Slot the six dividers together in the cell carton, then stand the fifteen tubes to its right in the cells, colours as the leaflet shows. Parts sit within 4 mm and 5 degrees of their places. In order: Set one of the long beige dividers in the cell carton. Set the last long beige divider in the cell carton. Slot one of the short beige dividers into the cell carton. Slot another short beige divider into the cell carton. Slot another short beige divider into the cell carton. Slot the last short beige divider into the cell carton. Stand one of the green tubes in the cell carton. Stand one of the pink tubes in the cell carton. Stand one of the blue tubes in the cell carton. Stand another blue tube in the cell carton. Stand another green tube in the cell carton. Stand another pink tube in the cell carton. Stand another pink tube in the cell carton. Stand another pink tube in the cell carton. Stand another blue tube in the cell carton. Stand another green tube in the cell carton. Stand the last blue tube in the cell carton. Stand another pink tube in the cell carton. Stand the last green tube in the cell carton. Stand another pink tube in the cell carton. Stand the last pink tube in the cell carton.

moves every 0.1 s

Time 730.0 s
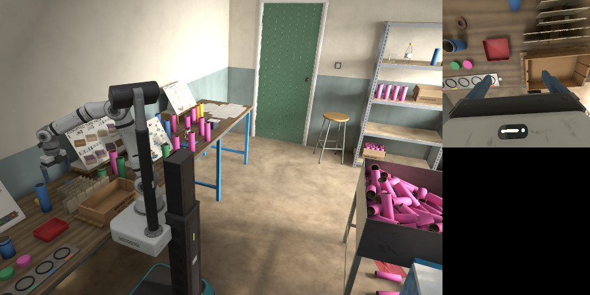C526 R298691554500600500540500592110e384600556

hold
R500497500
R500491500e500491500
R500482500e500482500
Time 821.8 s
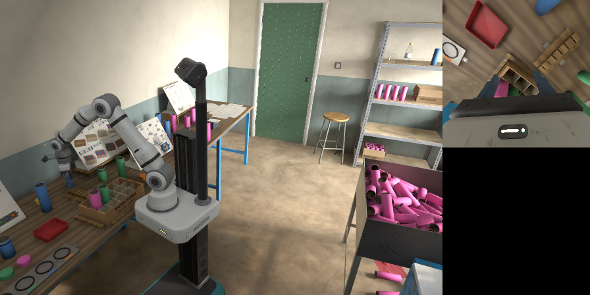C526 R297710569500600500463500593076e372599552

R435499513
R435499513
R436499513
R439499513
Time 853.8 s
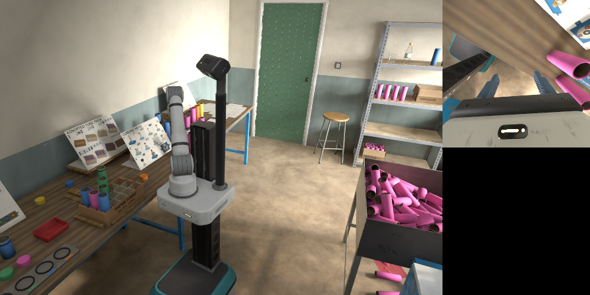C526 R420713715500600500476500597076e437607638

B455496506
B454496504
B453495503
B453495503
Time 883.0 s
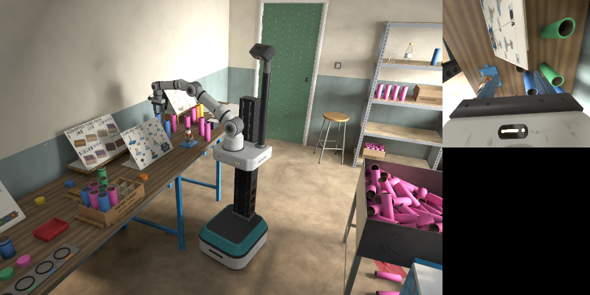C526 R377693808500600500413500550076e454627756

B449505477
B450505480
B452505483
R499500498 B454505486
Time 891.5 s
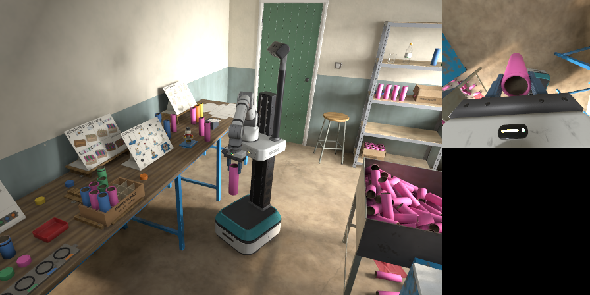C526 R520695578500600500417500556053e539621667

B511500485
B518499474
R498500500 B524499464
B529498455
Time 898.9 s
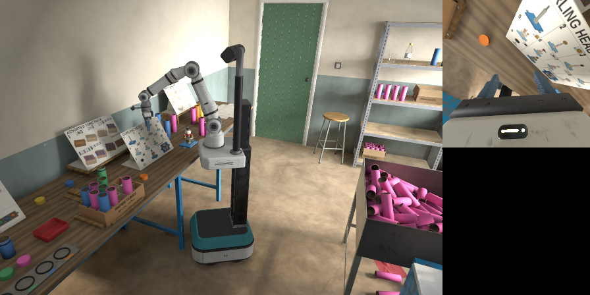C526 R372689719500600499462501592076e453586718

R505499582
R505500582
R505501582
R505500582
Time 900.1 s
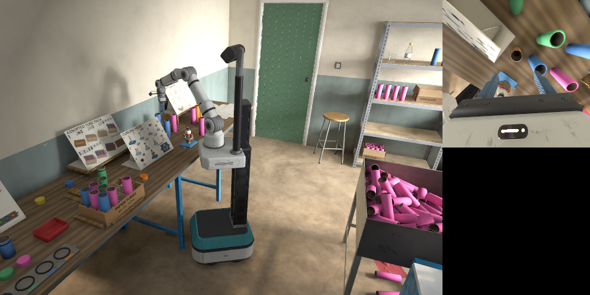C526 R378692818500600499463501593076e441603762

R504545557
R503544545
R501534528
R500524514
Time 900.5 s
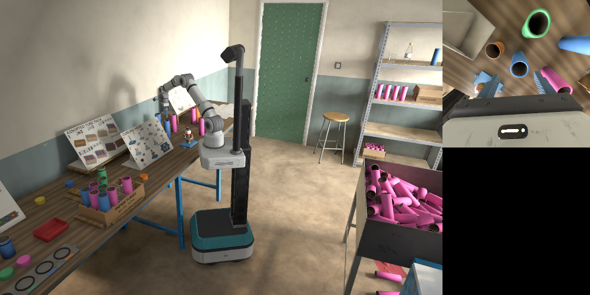C526 R379711840500600499463501593076e436618776

R499512505
R499504501501500500500
hold
R500500500
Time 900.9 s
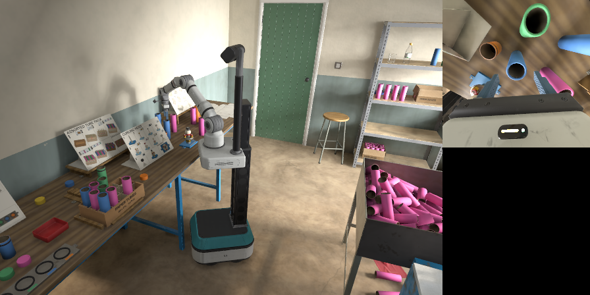C526 R379714842500600500463500593076e436620777

R500501500
R500508500
R500518500500500500494
R500528500
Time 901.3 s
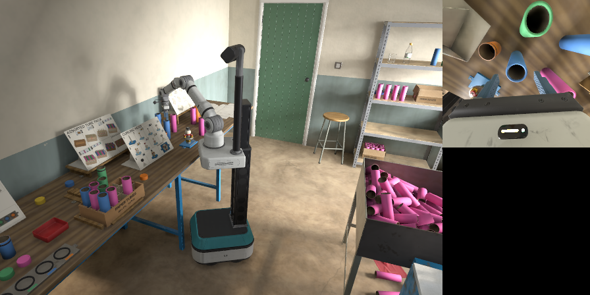C526 R379717842500600500463500593076e435621778

R500533501
R500530500
R500522500500501500481
R500511499
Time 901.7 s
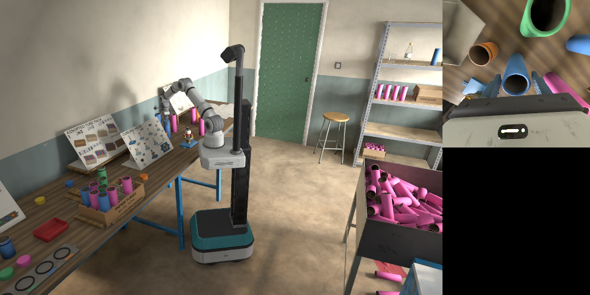C526 R379730842500600500463500593061e433626781

R500503500
R500500500
hold
R500500500500500500497
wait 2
R500492500
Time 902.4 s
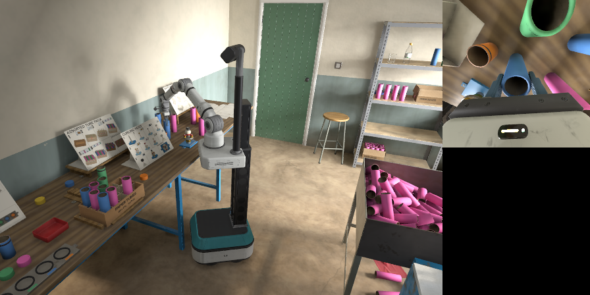C526 R379731842500600500464500593053e432627781

R500482500
R500466500501499500500
R500451500
R500439500500500500500
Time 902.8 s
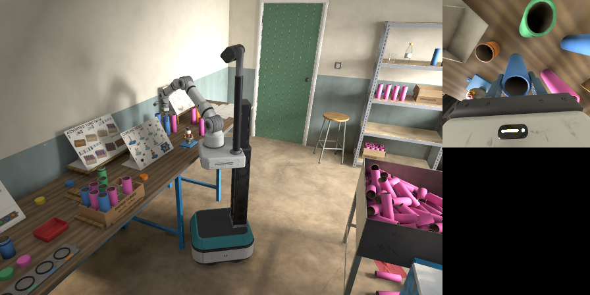C526 R379717842500600501463499593053e435621778

R500434499
R500434494
R500436487
R500439476
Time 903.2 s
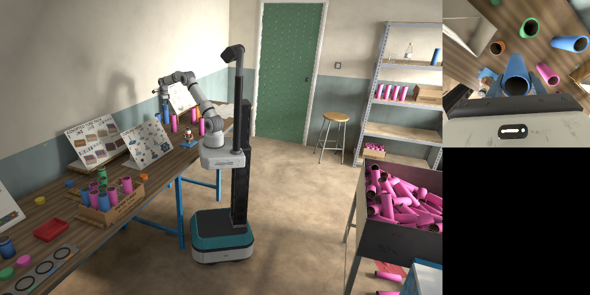C526 R379689839500600501463499593053e440611771

R501442466
R501444460
R501445459
R501447460
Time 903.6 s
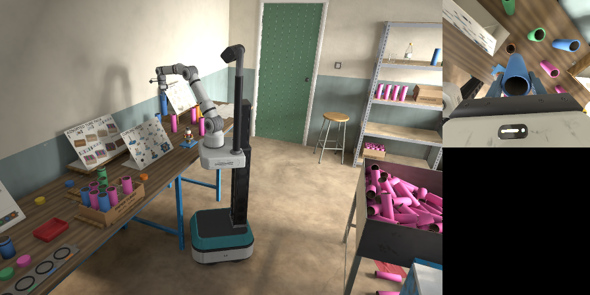C526 R380665823500600501463499593053e446599759

R501452459
R500465454
R500480448
R499491441
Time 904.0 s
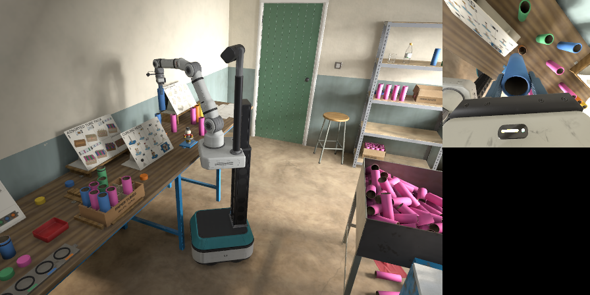C526 R380649803500600501463499593053e453590746

R499497435
R499499431
R497500431
R496500431
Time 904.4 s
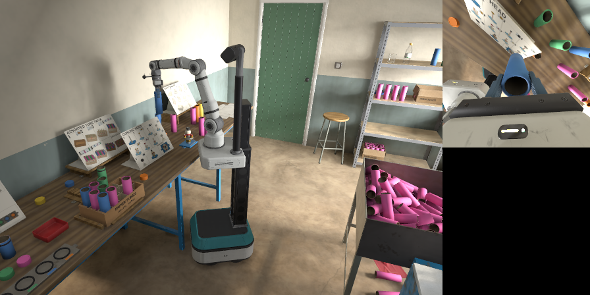C526 R380649775500600501463499593053e462584731

R494500431
R493500431
R492500432
R490501432
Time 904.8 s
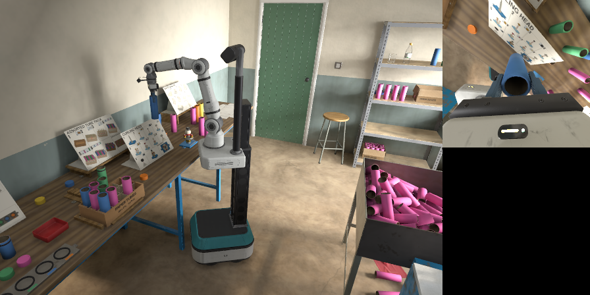C526 R378649749500600501463499593053e467582722

R489504432
R487511433
R486518435
R484524437
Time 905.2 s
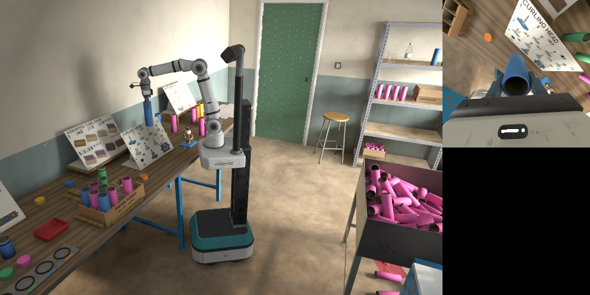C526 R373653717500600501463499593053e465582717

R484526438
R483527438
R481527438
R480527438
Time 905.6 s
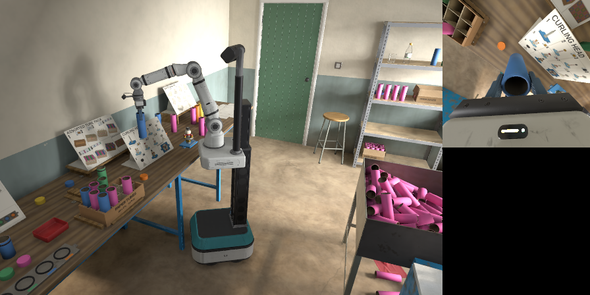C526 R367664690500600501463499593053e454586709

R479527439
R478527439
R477527439
R477528440
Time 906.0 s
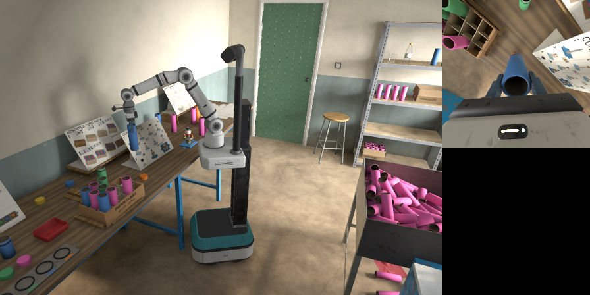C526 R358675664500600501463499593053e441594697

R477528440
R476528440
R476528441
R477529446
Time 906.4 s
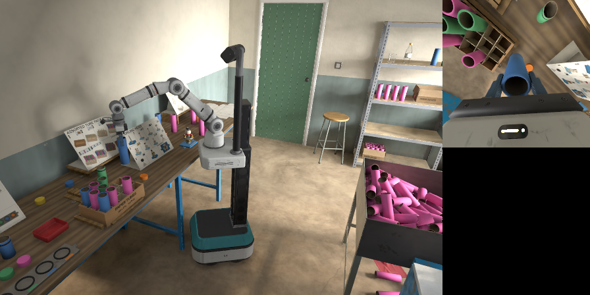C526 R349687639500600501463499593053e427608683

R480531454
R486534469
R492535484
R497528494
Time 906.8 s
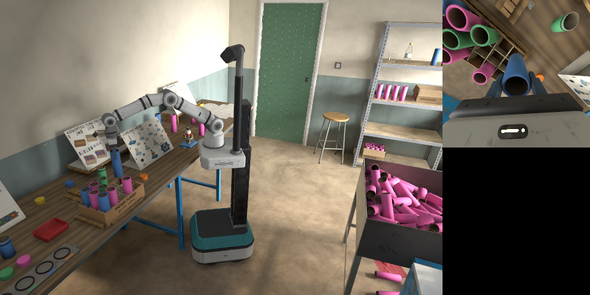C526 R343701625500600501463499593053e419622673

R499519499
R500509500
hold
hold
hold
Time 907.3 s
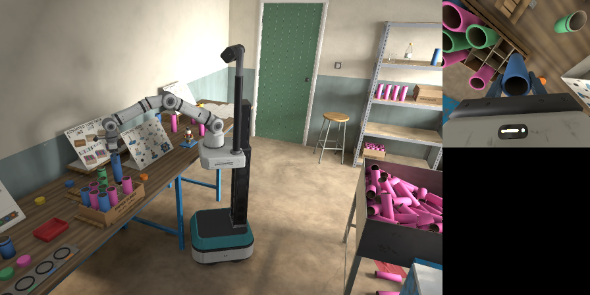C526 R343706624500600501463499593053e418624672

R500503500
R500507500
R501510500
R501511500
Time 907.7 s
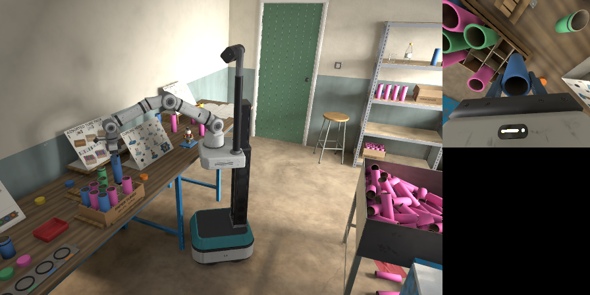C526 R343708624500600501463499593053e418625672

R500510500
R500508500
R500504500
hold
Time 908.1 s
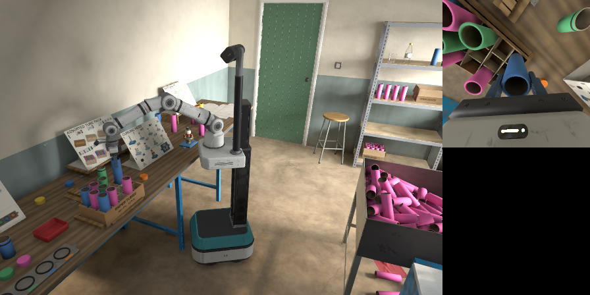C526 R343712624500600501463499593053e417626671

hold
hold
R500507500
R500516500
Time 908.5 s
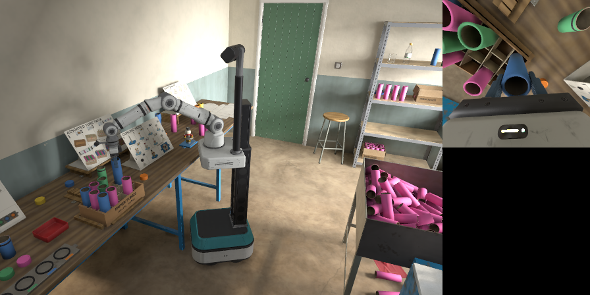C526 R343714624500600501463499593053e417626671

R500529500
R500537500
R501533500
R501522500
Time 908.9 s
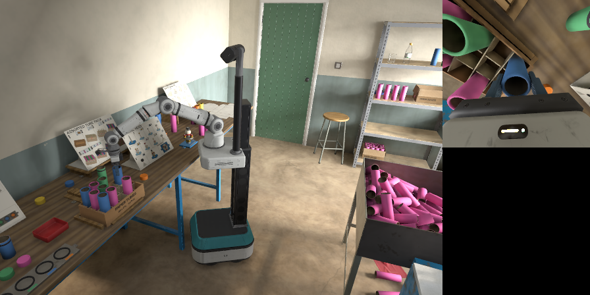C526 R343728624500600501463499593053e415632670

R501511501
R500505501500500500513
R500502500
hold
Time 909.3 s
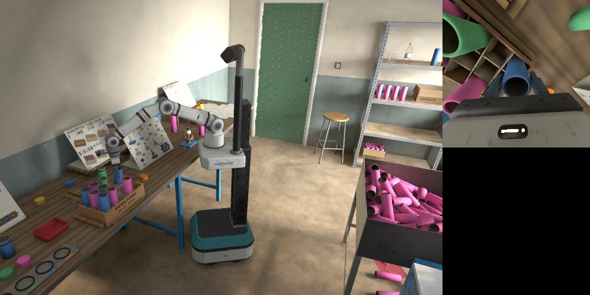C526 R343730624500600501463500593063e414633669

hold
hold
hold
R500498500
R500492500
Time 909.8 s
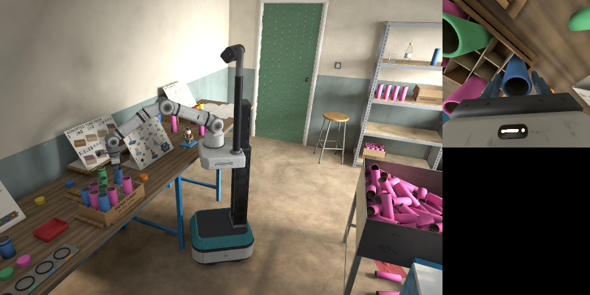C526 R343729624500600501463499593066e414633669

R500483500
R500469502
R500458506500500500510
R499458518500499500500
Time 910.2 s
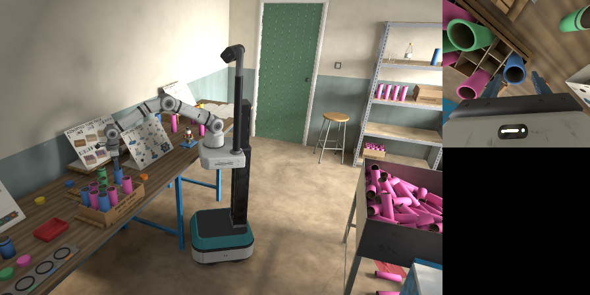C526 R343715626500600500463499593070e416627671

R498465531500498500500
R497470547500497500500
R497472558500496500500
R497472564500496500500
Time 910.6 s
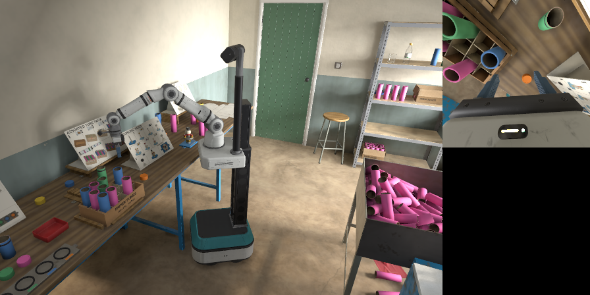C526 R341704644500600500459500591076e420615683

R496473564500496500500
R496474564500495500500
R496475565501494499500
R496481566501494499500
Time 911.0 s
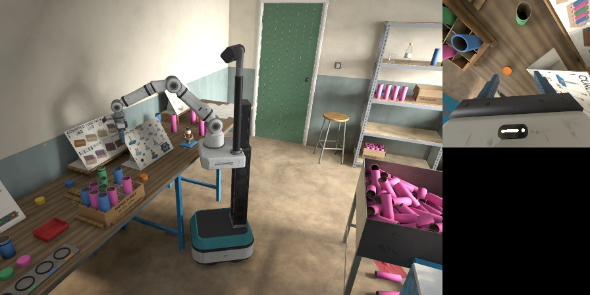C526 R340693671500600500452500588076e424606697

R496489567501494500500
R496495569500493500500
R496498569500493500500
R496500570501493500500
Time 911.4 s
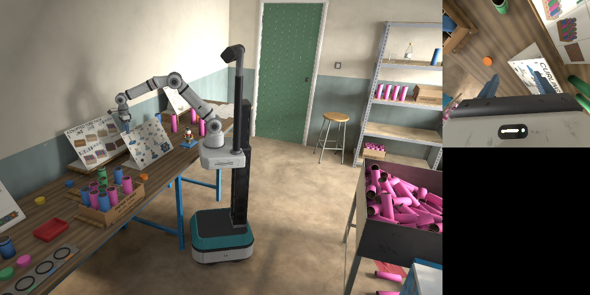C526 R337690704500600500443500582076e425603710

R496500569501493500500
R496499569501493500500
R496500569501493500500
R496501569500493500500
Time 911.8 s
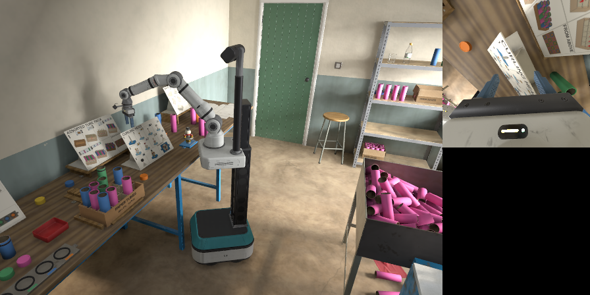C526 R335690734500600500434500575076e423604723

R496500569500493500500
R496499570501493500500
R496500569501494500500
R496501569501494500500
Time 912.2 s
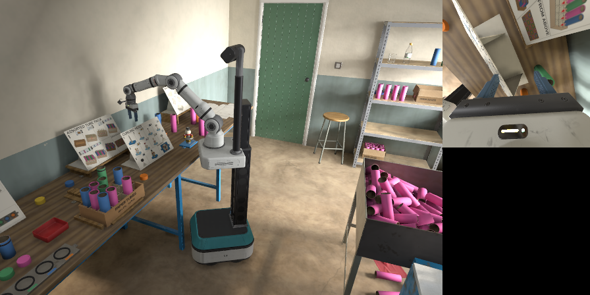C526 R333690764500600500427500568076e420610736

R496501569501494500500
R496500568500495500500
R496501565500496500500
R497506554501497501500
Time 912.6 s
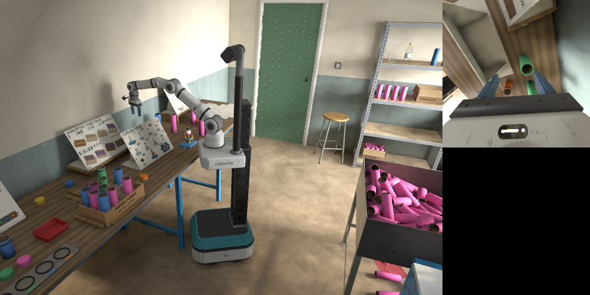C526 R331690792501600500422501563076e414622751

R498511540501498501500
R499513523
R499513511
R499508503
